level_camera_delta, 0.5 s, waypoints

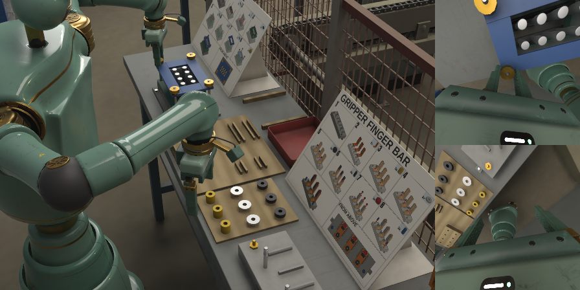R -56 822 906, -1 100 0, -26 -1 -97, 110. L -217 920 1672, 1 100 -1, -15 -1 -99, 29. Base. Camera 1041, -1 61 79, 100 2 0

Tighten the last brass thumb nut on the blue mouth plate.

R500500500 L500500501502630498492 B500500500
